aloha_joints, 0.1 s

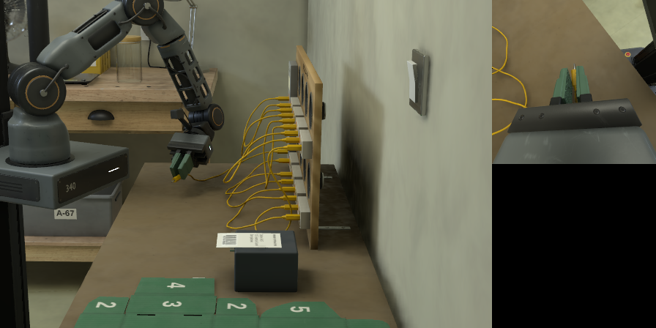R joints -53 47 108 146 -78 163, 329 181 64, 5 -85 -53, -100 -6 1, 11. Torso joints 504. Base. Camera 1282 -1488 568, -41 88 -25, 91 42 1
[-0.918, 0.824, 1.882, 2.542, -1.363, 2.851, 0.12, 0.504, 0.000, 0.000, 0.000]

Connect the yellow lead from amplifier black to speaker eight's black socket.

[-1.012, 0.795, 1.887, 2.389, -1.313, 2.754, 0.00, 0.504, 0.000, 0.000, 0.000]
